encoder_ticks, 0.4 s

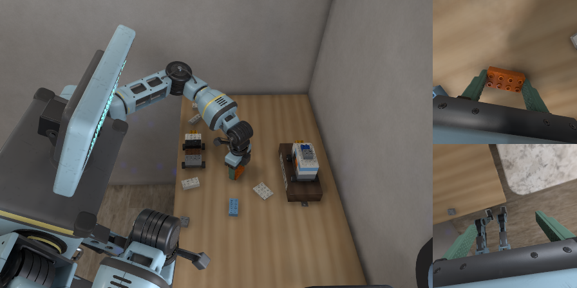R joints 150 52 -91 125 -62 98 -106, 377 -211 295, 0 0 -100, 0 -100 0, 110. L joints 117 52 -104 94 -93 74 11, 535 313 19, 0 -1 -100, 53 85 -1, 63. Torso joints 363. Base. Camera 502 -498 1066, -4 67 -74, 100 6 0
3758,2638,1009,3466,1344,3158,847,110,3377,2636,869,3120,991,2886,2176,63,363,0,0,2048

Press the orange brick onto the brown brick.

3758,2638,1009,3467,1344,3158,848,110,3412,2667,885,3168,1006,2929,2130,53,363,0,0,2048
